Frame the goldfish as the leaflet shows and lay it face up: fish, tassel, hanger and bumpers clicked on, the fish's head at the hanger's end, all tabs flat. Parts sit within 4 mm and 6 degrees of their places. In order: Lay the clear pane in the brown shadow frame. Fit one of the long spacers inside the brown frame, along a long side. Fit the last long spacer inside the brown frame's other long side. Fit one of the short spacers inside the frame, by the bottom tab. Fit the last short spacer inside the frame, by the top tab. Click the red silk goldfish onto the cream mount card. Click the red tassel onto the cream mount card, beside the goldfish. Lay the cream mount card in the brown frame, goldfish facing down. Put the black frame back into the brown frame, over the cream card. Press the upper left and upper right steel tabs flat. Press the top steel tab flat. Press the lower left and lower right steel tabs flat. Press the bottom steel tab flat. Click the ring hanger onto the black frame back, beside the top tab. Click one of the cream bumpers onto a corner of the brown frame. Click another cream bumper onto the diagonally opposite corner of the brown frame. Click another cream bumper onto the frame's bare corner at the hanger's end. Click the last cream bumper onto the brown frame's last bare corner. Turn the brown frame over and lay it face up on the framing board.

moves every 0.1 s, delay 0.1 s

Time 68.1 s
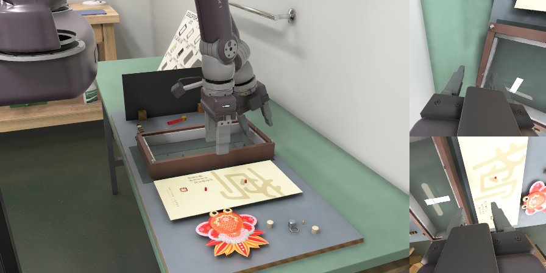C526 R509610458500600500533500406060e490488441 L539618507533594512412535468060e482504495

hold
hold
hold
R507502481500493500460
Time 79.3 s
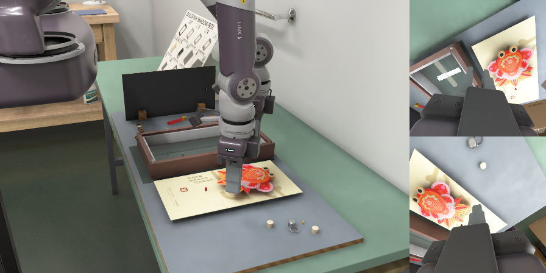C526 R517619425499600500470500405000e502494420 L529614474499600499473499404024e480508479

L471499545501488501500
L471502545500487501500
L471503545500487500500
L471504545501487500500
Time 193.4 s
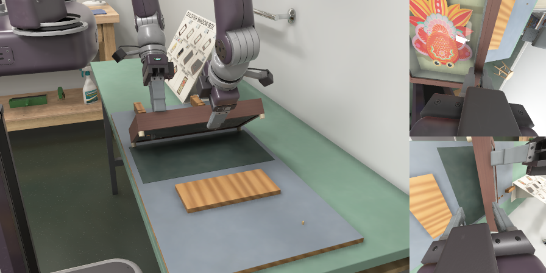C526 R506589459481579558474439575065e497478429 L473597475511582444528443423018e447484514

R518493450489500496500 L505516481515501505500
R511495468492500498500 L504519482516501505500
L504520484516501506500
L504519487514501505500
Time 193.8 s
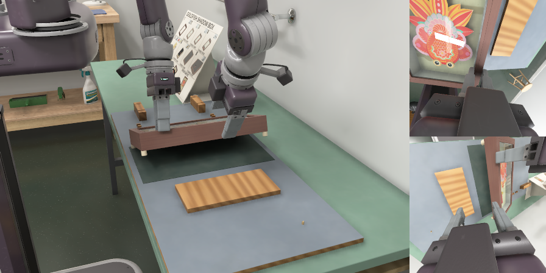C526 R512587442484587547472450582065e495473421 L476607467502595470533471410018e456487494

R499499501 L504517489512500504500
L504516489511500504500
L503516489510500504500
L503514492509500503500
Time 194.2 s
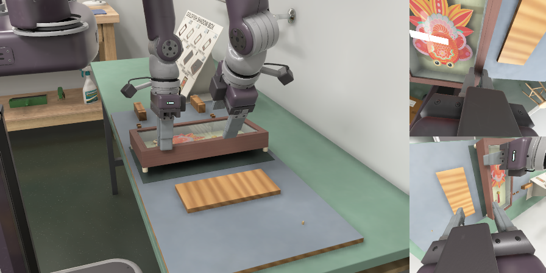C526 R512587442484587547472450582065e495473421 L477614463495599487534489406018e463490483

L503510494507500502500
L503505496504500501500
L502502498502500500500
L502503499501500500515
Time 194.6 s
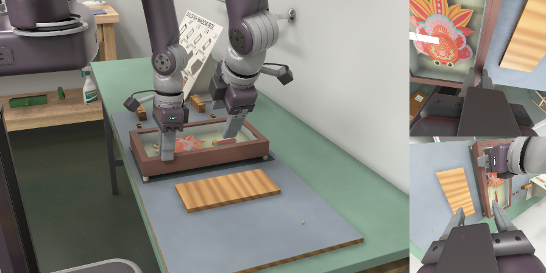C526 R511587442484587547472450582065e495473421 L478618461492600497534500406018e463497477

hold
hold
hold
L499499501
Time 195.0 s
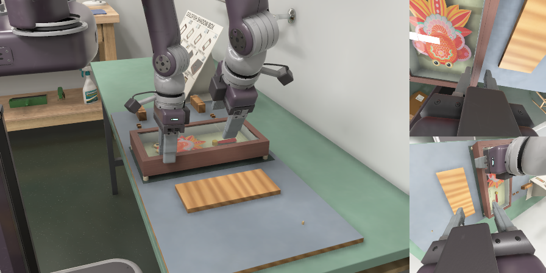C526 R512587442484587547472450582065e495473421 L478619461492600498534501406033e463497477

L499493501
L499481501500500500528
L500465500
L499457500
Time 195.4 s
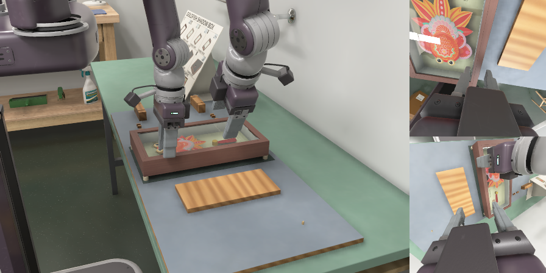C526 R512587442483587547472450582065e495473421 L478611461492600498534501406060e461490478

L499455500
L499455500
L500454500
L499465500
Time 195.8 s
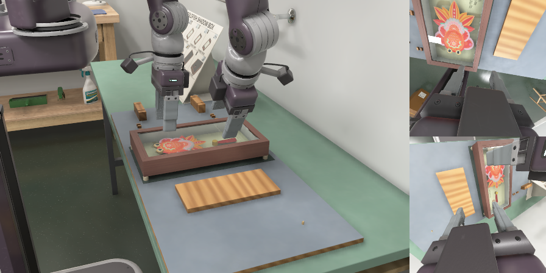C526 R512587442483587547472450582065e495473421 L478594461493600498534501406060e458478481

L499482500
hold
hold
L499499501
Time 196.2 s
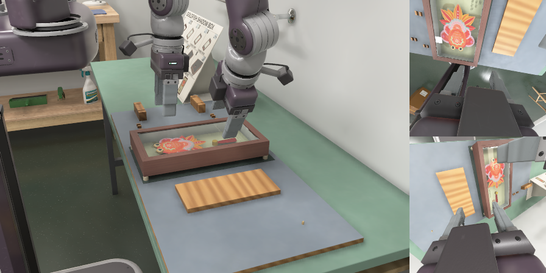C526 R512587442483587547472450582065e495473421 L478588461492600498534501406060e455471483

hold
hold
hold
hold
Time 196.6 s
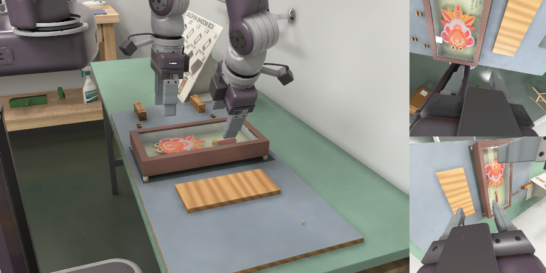C526 R512587442484587547472450582065e495473421 L478588461492600498534501406060e455471483

hold
hold
hold
hold
